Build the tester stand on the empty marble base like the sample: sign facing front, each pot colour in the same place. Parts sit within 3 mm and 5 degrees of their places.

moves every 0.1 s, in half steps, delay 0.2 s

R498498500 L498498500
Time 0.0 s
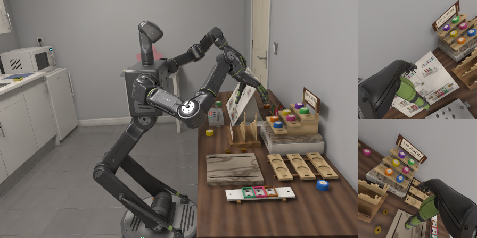C520 R574594561500600500599500486096t515488623i521606624m504606625r487607622l472604602e507588518 L575579670501600500401501514096t515512623i521394624m504394625r487393622l472396602e526563739

hold
Li501500500r500511501l500502501
Li502500500m501500500r500542494l502524507
Li502500500m502500500r502563467l506554496
Lr503549448l507560468
Lr502522458l505537455
Lr501503481l501510466
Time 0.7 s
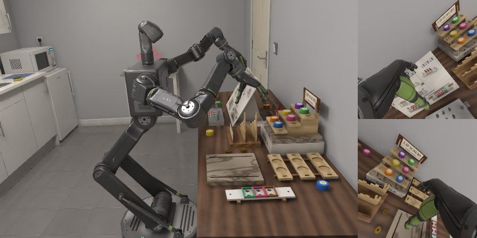C520 R574594561500600500599500486096t515488623i521606624m504606625r487607622l472604602e507588518 L575579670501600500401500514096t515512623i523395624m506394625r489457589l477452596e526563739

Ll500500486
Lt500499500i501501500m500501500r500499495l500499494
R494484498 L504498514t500488501i500515501m500512500
R490464492e496470492 L515498534500500498500i500515501
R478450478e477446474 L531498559t500486501i500513500m500512500
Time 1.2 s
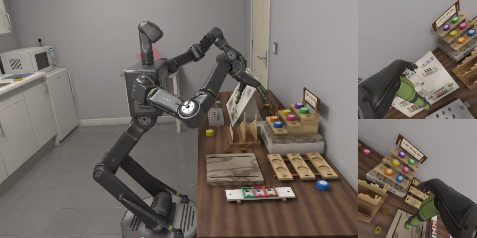C520 R573593561500600500599500486096t515488623i521606624m504606625r487607622l472604602e507588518 L575579671501600500401500514095t515509624i524400625m506398625r490460567l478461560e525564740

R463446457e459444461 L540498577498500496500t500488500i500511500m500512500
R449450441e439452451 L546498587498500494500t500487500i500512500m500512500
R441462431e429468455 L546498589500500492500t500488500i500512500m500512500
R438470427e427484458 L546494587500500492500t500489500i500506500m500512500
R438482425 L544500583500500494500t500492500i500505500m500505500
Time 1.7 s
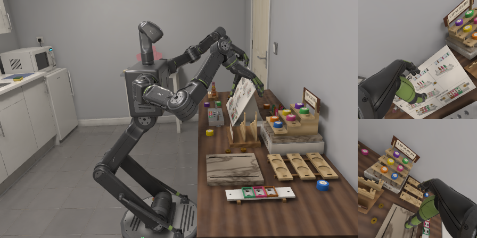C520 R563580549500600500599500486096t515488623i521606624m504606625r487607622l472604602e494575507 L587579691505600499401505514053t515488624i523422625m506418625r490460566l479461560e517567748

R438484425 L537496569500500494500t500498500i500503500m500505500
R438490425 L527498551500498496500t500498500i500503500
R438492427 L515498528t500495499i500503499m500504499r500500499l500500499
R443494433 L504498510t500500499i500501500m500501500
R453496447 Lt500494499i500503500m500504499r500500499
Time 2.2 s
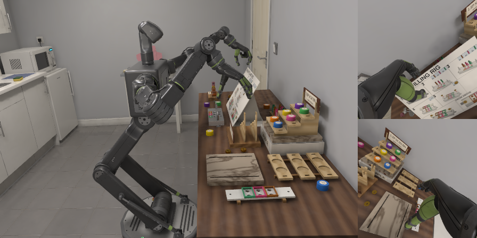C520 R546577529500600500599500486096t515488623i521606624m504606625r487607622l472604602e472575499 L596579707508600499401508513037t515479624i523428625m506427625r490460566l478461560e514570750

R465498461502500500500 Lt500501500i500499500m501500500r500500501l501500500
R480498478 Lt500501501i500499500r500500501
hold
R498498500
hold
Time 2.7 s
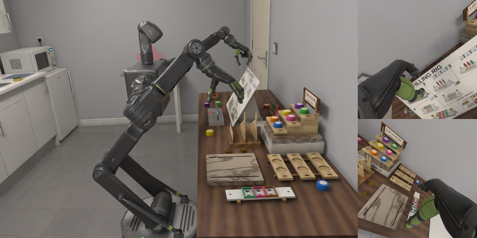C520 R539577519500600500599500486096t515488623i521606624m504606625r487607622l472604602e460575497 L596579707508600499401508513036t515479624i523428625m507428625r490460566l479461559e514570750

hold
hold
L496496500
R496496502 L496494500
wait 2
L496498502
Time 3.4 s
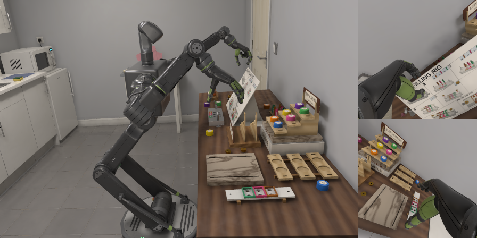C520 R539577519500600500599500486096t515488623i521606624m504606625r487607622l472604602e460575497 L596578707508600499401508513036t515479625i523428625m507428625r490460566l479461559e514570750

B500498500
B499493500
B498486501
R494500494500500500500 L496496494 B498479502
B497472502
B496466502
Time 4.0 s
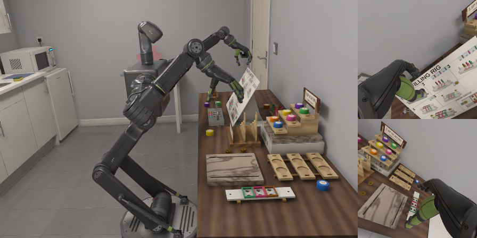C520 R538576517500600500599500487096t515488623i521606624m504606625r487607622l472604602e459575492 L595579705508600499401508513036t515479625i523428625m507428625r490460566l479461559e512570745

B496460502
B496455503
B495449503
B494445504
B494442503
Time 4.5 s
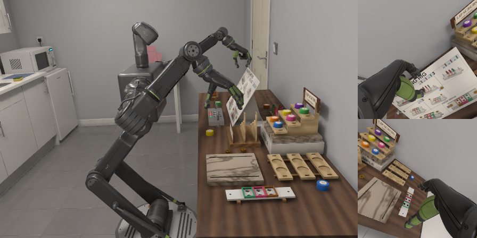C520 R534577496500600500599500487096t515488623i521606624m504606625r487607622l472604602e455575470 L590579685508600499401508512036t515479625i523428625m507428625r490460566l479461559e506570724

B493439504
B493436504
B493434504
B493434504
B493434504
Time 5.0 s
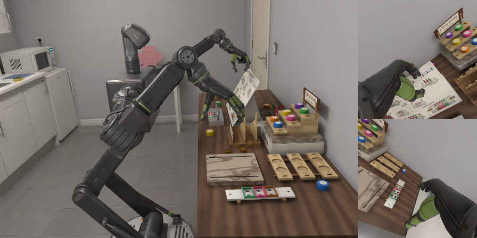C520 R528577465500600500599500489096t515488623i521606624m504606625r487607622l472604602e450575437 L581578654508600499401508510036t515479625i523428625m507428625r490460566l479461559e497570691

B493434504
R498498502 B494436504
B494437504
B494440504
B494443504
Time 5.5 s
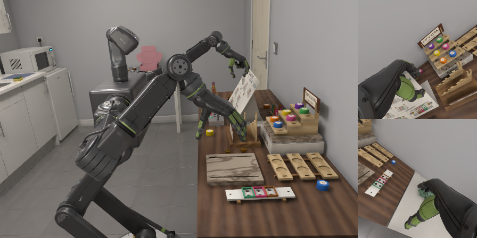C520 R522577431500600500600500490096t515488623i521606624m504606625r487607622l472604602e445575402 L572578621508600500401508509036t515479625i523428625m507428625r490460566l479461559e488570657

B494447503
B494452503
B495458503
B496463502
B497469502
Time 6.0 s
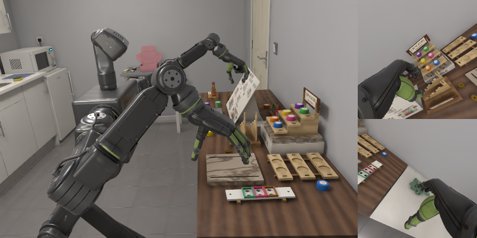C520 R518577403500600500600500492096t515488623i521606624m504606625r487607622l472604602e441575375 L566578594508600500401508508036t515479625i523428625m507428625r490460566l479461559e481570631

B498475502
B498483501
B499490500
hold
hold
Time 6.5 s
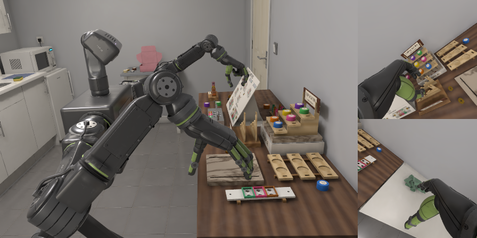C520 R516577390500600500600500492096t515488623i521606624m504606625r487607622l472604602e440575363 L563578581508600500401508507036t515479625i523428625m507428625r490460566l479461559e478570619

hold
hold
hold
hold
hold
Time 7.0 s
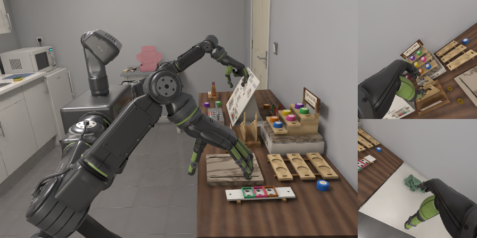C520 R517577391500600500600500492096t515488623i521606624m504606625r487607622l472604602e440575363 L563579581508600500401508507036t515479625i523428625m507428625r490460566l479461559e478570619

hold
L500500506
L508504522
L517514542
L525538555500500498500
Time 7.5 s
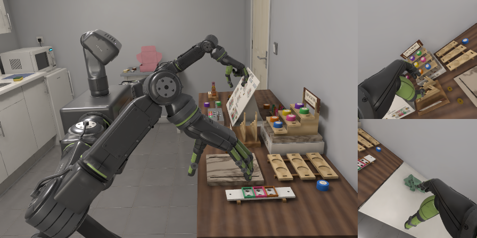C520 R516577390500600500600500492096t515488623i521606624m504606625r487607622l472604602e440575363 L563579582508600500401508507036t515479625i523428625m507428625r490460566l479461559e478570619

L525564557
L519586546500500498500
L513596534
L508602522500500496500
L504600514
